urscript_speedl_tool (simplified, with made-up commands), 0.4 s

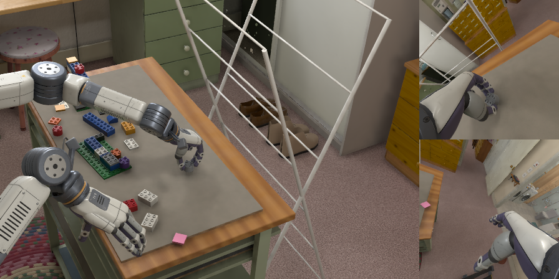R -164 920 857, 0 100 0, 100 0 -9, 96, tips 15 -12 123, 21 106 124, 4 106 125, -13 107 122, -28 104 102. L -18 1167 1400, 0 100 1, -80 0 -60, 27, tips 15 -25 124, 24 -66 125, 6 -68 125, -10 -41 61, -22 -40 55. Base. Camera 1214, 2 61 79, 100 -4 0

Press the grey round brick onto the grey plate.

right: speedl(in_tool([0.000, 0.000, 0.000, 0.00, 0.00, 0.00]), a=5)
right: rq_move(0)
right: set_thumb([0.000, 0.000, 0.000])
right: set_index([0.000, 0.000, 0.000])
right: set_middle([0.000, 0.000, 0.000])
right: set_ring([0.000, 0.000, 0.000])
right: set_little([0.000, 0.000, 0.000])
left: speedl(in_tool([-0.120, 0.150, -0.035, 0.01, 0.01, 0.64]), a=5)
left: rq_move(222)
left: set_thumb([0.000, 0.000, 0.000])
left: set_index([0.000, 0.000, 0.000])
left: set_middle([0.000, 0.000, 0.000])
left: set_ring([0.000, 0.000, 0.000])
left: set_little([0.000, 0.000, 0.000])
set_base([0.000, 0.000, 0.000])
